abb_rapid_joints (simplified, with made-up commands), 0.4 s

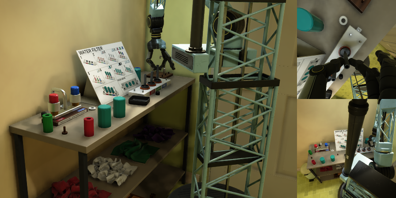R joints -43 36 -22 124 21 27 105, 537 194 977, -3 -8 -100, -16 -98 8, 9, tips 0 -18 175, 30 94 177, 0 15 177, -30 94 177. Torso joints 636. Camera -1373 762 1400, 92 -25 -30, -25 -97 3
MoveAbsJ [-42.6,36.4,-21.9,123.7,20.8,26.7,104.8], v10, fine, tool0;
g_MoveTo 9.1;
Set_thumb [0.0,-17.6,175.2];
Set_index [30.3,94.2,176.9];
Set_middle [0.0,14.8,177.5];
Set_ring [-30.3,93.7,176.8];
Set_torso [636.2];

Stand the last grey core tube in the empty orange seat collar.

MoveAbsJ [-42.0,37.5,-21.1,123.6,21.4,25.6,104.3], v30, fine, tool0;
g_MoveTo 0.0;
Set_thumb [0.0,-6.2,170.9];
Set_index [30.3,94.1,177.0];
Set_middle [0.0,-4.2,168.9];
Set_ring [-30.3,94.2,176.3];
